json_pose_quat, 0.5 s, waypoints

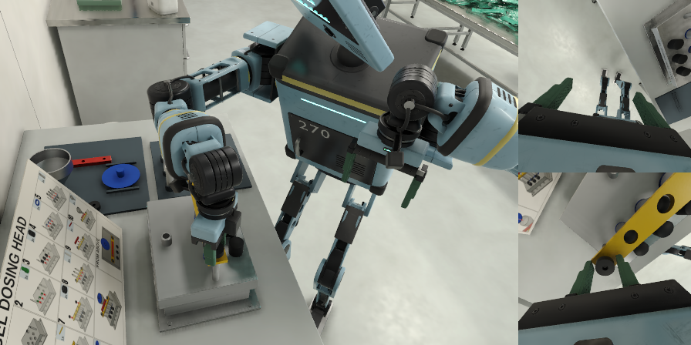R 570 -50 985, 0 1 -100, -97 -23 0, 41. L 361 175 1123, -1 0 -100, 0 -100 0, 110. Base. Camera 963 227 1612, -67 -34 -65, -52 85 8
{"right": {"position": [0.570, -0.050, 0.985], "rotation": [0.006, -0.785, 0.619, 0.004], "gripper": 0.041}, "left": {"position": [0.361, 0.175, 1.123], "rotation": [0.001, -1.000, -0.001, 0.004], "gripper": 0.110}, "base": [0.000, 0.000, 0.000]}

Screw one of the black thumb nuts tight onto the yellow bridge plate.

{"right": {"rotation": [0.008, -0.994, 0.107, 0.002]}, "left": {"position": [0.362, 0.175, 1.122], "rotation": [0.000, -1.000, -0.001, 0.000]}}
